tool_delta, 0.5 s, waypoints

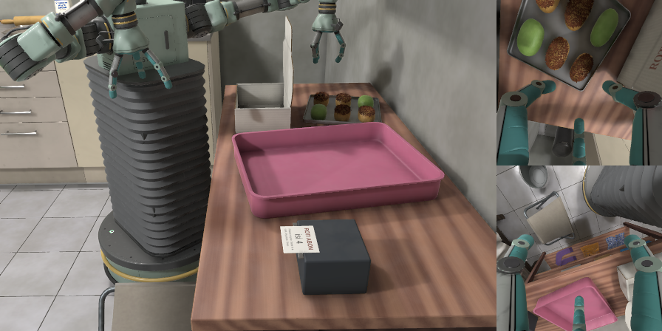R -292 342 1135, 10 99 5, 76 -11 64, 142, tips 0 -82 147, 71 41 147, -71 41 147. L 258 386 1544, -3 99 -10, -67 -9 -74, 81, tips 0 48 146, 42 -24 147, -42 -24 147. Base. Camera 1347, -1 46 89, 100 2 0

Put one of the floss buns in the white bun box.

R500500500t500500500m500500500 L567485597508497501501t500500500i500500500m500500500 B500500500
